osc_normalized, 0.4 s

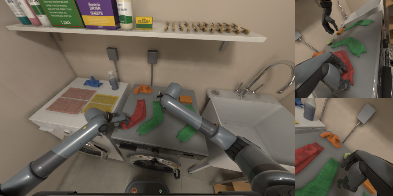R 599 -108 958, 0 1 -100, 100 2 0, 37, tips 16 20 123, 26 74 125, 6 74 125, -15 74 121. L 458 160 883, 2 -4 -100, -63 77 -5, 28, tips 17 -25 124, 25 -69 125, 6 -69 125, -15 -69 121. Base. Head 0 46. Camera 131 0 1477, 70 0 -72, 0 -100 0

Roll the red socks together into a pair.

[0.000, 0.000, 0.000, 0.000, 0.000, 0.000, 0.22, 0.000, 0.000, 0.000, 0.000, 0.000, 0.000, 0.000, 0.000, 0.000, 0.000, 0.000, 0.000, 0.013, -0.012, -0.051, 0.000, 0.000, 0.000, 0.43, 0.000, 0.000, 0.000, 0.000, 0.000, 0.000, 0.000, 0.000, 0.000, 0.000, 0.000, 0.000, 0.000, 0.000, 0.000, 0.000, 0.000]
